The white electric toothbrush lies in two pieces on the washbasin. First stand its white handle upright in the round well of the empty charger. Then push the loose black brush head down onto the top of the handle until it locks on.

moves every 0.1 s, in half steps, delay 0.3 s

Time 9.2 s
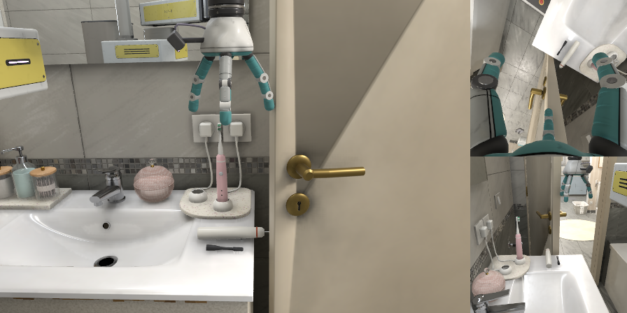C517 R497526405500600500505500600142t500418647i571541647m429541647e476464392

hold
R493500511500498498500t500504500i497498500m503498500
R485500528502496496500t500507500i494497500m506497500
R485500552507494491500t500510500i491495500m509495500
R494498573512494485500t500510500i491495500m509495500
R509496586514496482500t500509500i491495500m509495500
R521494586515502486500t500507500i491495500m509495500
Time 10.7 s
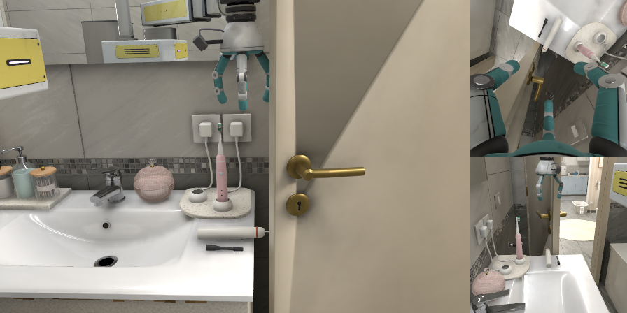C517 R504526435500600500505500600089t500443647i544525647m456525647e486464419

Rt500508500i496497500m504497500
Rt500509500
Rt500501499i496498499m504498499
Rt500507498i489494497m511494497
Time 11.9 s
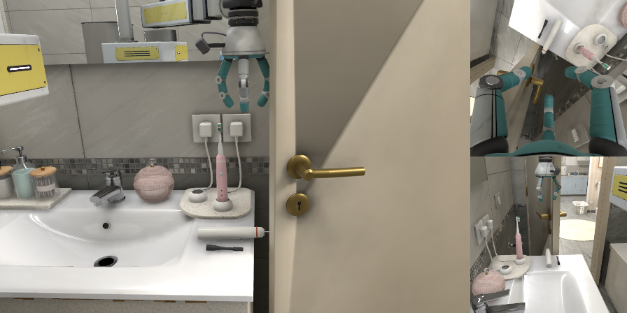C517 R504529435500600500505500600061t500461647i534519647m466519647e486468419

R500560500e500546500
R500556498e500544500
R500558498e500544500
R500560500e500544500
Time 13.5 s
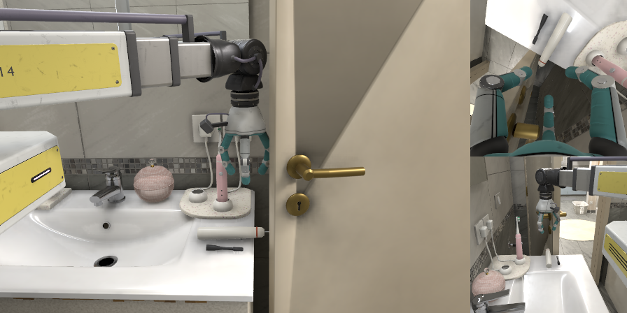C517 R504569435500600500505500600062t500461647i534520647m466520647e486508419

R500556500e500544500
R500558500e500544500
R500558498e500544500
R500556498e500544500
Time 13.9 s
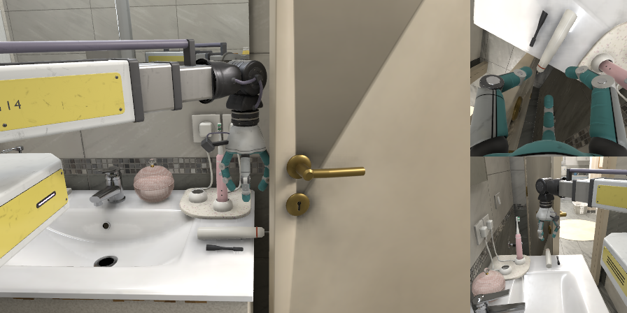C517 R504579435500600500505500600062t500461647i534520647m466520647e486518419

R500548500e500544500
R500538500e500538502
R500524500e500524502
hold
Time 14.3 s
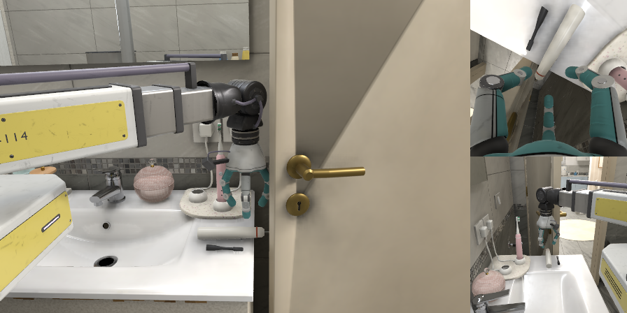C517 R504589435500600500505500600062t500461647i534520647m466520647e486528419

hold
hold
hold
hold
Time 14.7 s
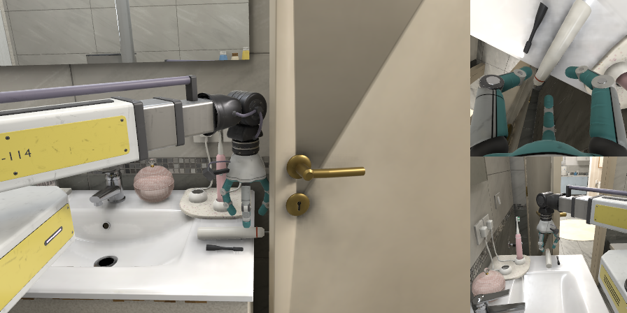C517 R504592435500600500505500600062t500461647i534520647m466520647e486531419

R500508500e500508500
R500522500e500522500
R500538500e500536500
R500546500e500544500
R500542500e500542500
R500530500e500530500
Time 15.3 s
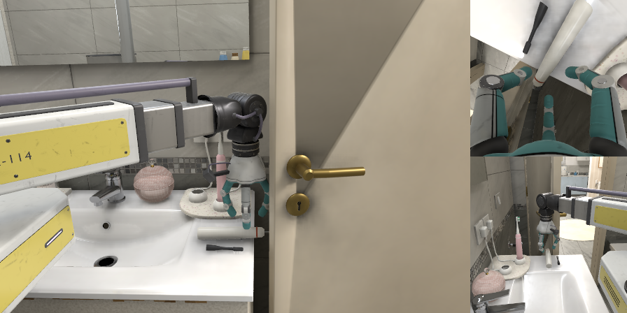C517 R504595435500600500505500600062t500461647i534520647m466520647e486535419

hold
hold
hold
hold
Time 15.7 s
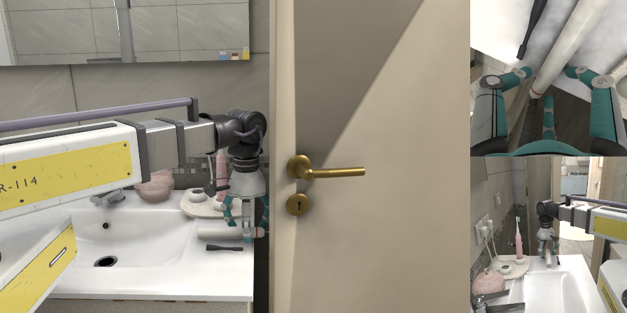C517 R504603435500600500505500600062t500461647i534520647m466520647e486542419

Rt500501500
Rt500505500i497498500m503498500
Rt500508500i493496500m507496500
Rt500510500i491495500m509495500
Rt500511500i490494500m510494500
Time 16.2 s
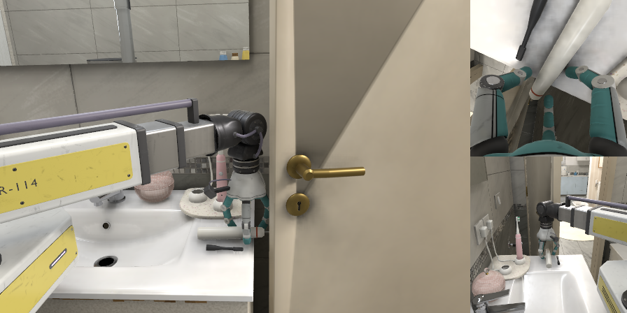C517 R504603435500600500505500600060t500462647i533519647m467519647e486541419

Rt500506500i491495500m509495500
Rt500506500i496497500m504497500
Rt500501500i499500500m501500500
Rt500505498i496498498m504498498
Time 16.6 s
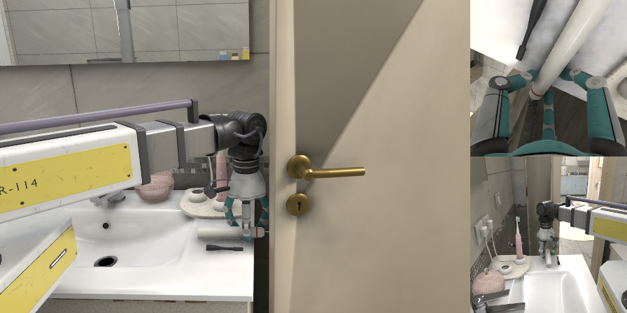C517 R504603435500600500505500600037t500474647i523513647m477513647e486541419

Ri495497498m505497498
Rt500506498i494496498m506496498
hold
hold
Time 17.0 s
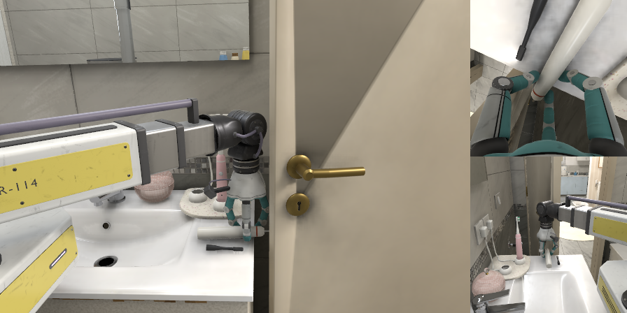C517 R504603435500600500505500600032t500476646i520513646m480513646e486541419

hold
hold
R500494500e500494500
R500478500e500480500
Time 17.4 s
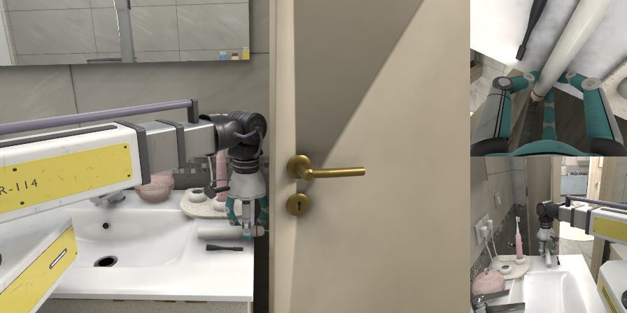C517 R504603435500600500505500600029t500476647i518512646m482512646e486541419

R500462500e500464500
R500448500e500456500
R500442500e500454500
R500442500m500499499e500454500
R500448498t500505498i497496498e500456500
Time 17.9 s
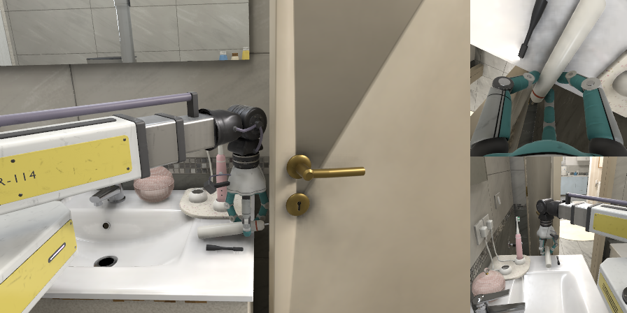C517 R504597435500600500505500600028t500476647i518512646m483511645e486535419

R500460498t500504499m501499500e500462500
Ri496496498
hold
hold
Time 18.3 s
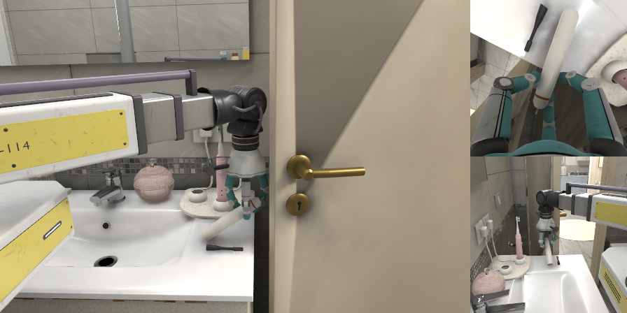C517 R504587435500600500505500600025t500479646i518512646m484510644e486525419

Ri498497499m499500500
Rt500501500i499498500m498500501
Rt500503499i496496498m501499499
Rt500508497i490493495m506496497
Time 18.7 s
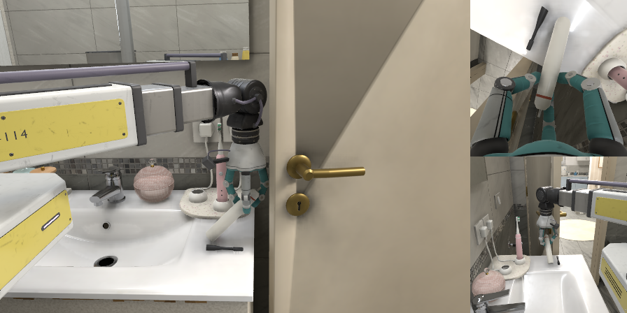C517 R504586435500600500505500600024t500479646i518512646m485509645e486525419

Rt500512495i484490492m512493494
Rt500512495
Rt500512495i486488492m509495496
Ri489488493
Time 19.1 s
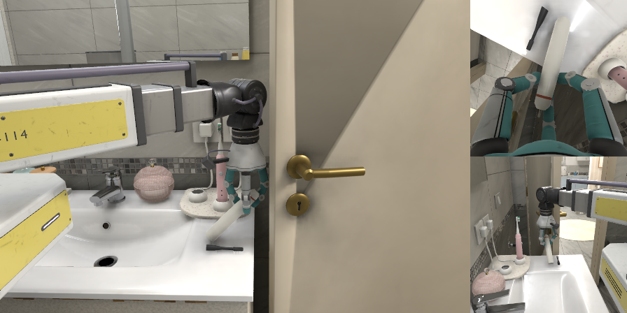C517 R504586435500600500505500600020t500480646i516512645m488507643e486525419

Rm507496496
Ri490487493m507497496
hold
R500498500
R500488500e500488502
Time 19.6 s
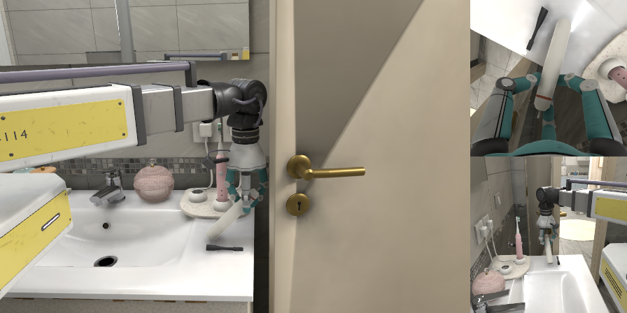C517 R504586435500600500505500600017t500481646i514513645m489506643e486525419

R500470500e500472500
R500454500e500458500
R500446500i490486493m505498498e500454500
R500450500e500454500
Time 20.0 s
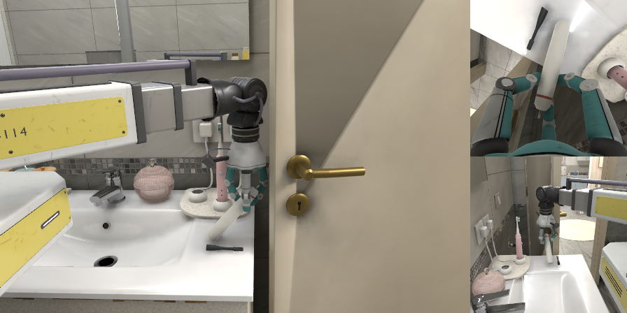C517 R504583435500600500505500600016t500481646i514512645m491506642e486522419

R500458500i490485492m502499499e500460500
R500476500e500476500
hold
Ri490484492m502499499
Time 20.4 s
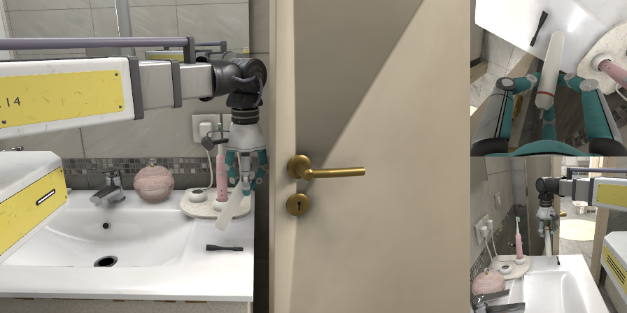C517 R504574435500600500505500600015t500481646i514512645m492505642e486512419

hold
hold
R485500508502500496500
R466498518505500491500t501513494i490484492m501500500
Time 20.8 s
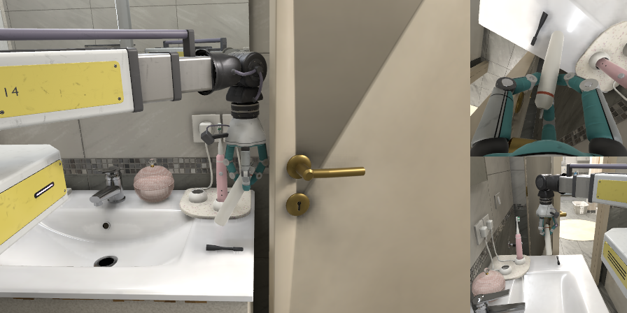C517 R504573435500600500505500600015t500481646i514511645m492505641e486511419

R441496532510500483500
R422494545512498477500
R413492550513498474500i491484493m500499500
R415490553513498474500
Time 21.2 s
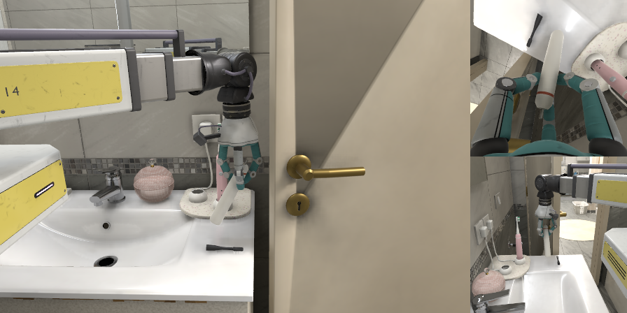C517 R498572439507600504505496600015t500481646i515511645m492506642e476511420

R420488557509498475500
R424486562508498477500
R438484575504500477500t501512495i491484492m500501500
R457484585500500478500
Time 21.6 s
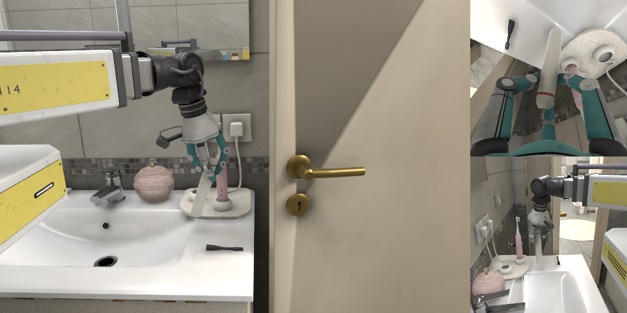C517 R481570451526596512502487599016t500481646i516511645m492506642e451511423

R480486595496502480500
R496488595492504485500t501511495i490487493m504497497
R505490586491504489500
R507492570493502491500t501511495m500499500
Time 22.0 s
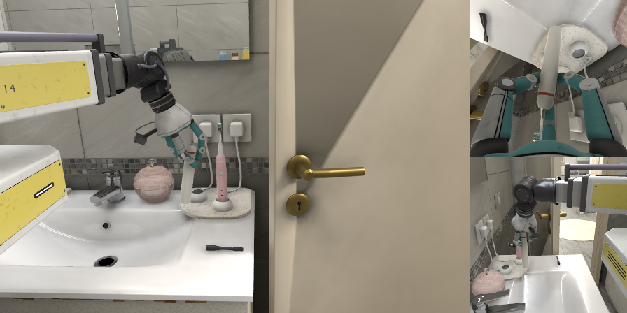C517 R471567468541590512500487599016t500481646i516510646m492506642e437511438

R505494550495502494500t501512495i489486492
R503496532496502496500
R502498516
Rt501511495i490487492
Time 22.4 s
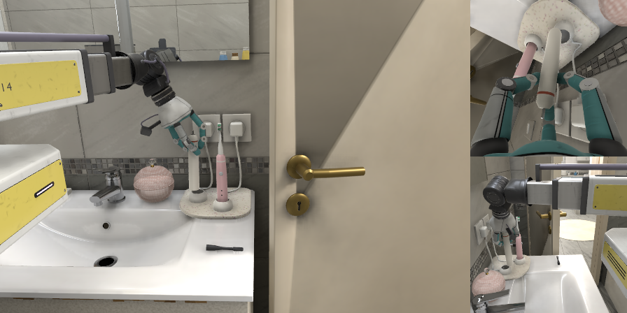C517 R473565483548588506502492600016t500481646i516510646m492506642e436511456

hold
Rt501510496i491487494m500501500
R500500500502500498500t501511495i491487493
R500496500506500495500t501512495i489488493m503497498
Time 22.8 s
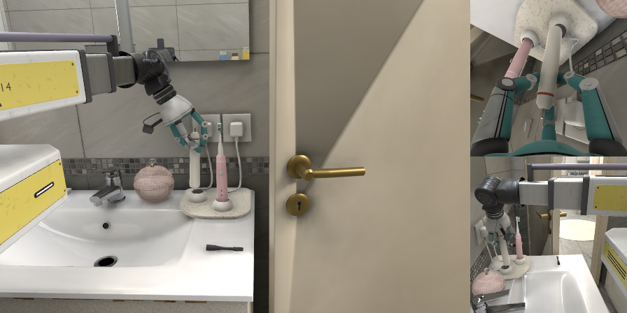C517 R473565485549587504502494600016t500481646i516510645m492506642e436511459

R500492500508500495500t501512494i488488492
R500488500509500493500t501512495i488486492m500499500
R500490500511500493500t501511495i490487493
R500494500
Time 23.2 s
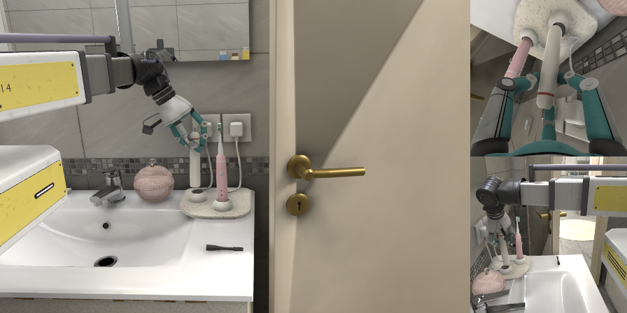C517 R473564486551586507502490600015t500481646i516511645m493505642e435511457

Rt501510496i491487493
hold
hold
R500502498
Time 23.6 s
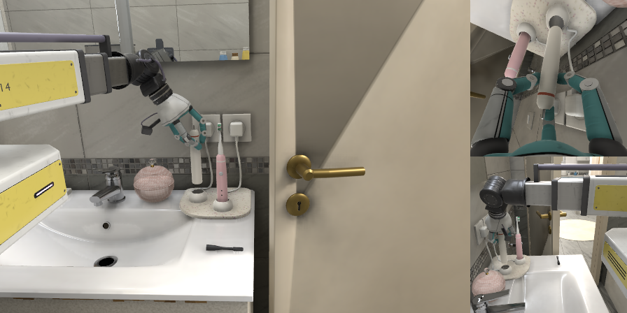C517 R473563486553584512501485599016t500481646i516511645m492506642e433511455

R500510498t501510496m500501500e498512498
R500526500e498528498
R500540500e500540500
R500548500t501510496i491489494m502498498e500544500
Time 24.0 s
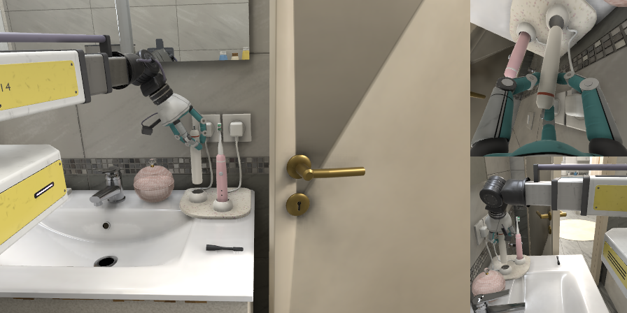C517 R473563486553584511501486599016t500481646i516511645m492506642e433512455

R500542500e498544498
R500528500t501510495i491488493m499499500e498530498
Rt501511495i489486492e498512498
hold
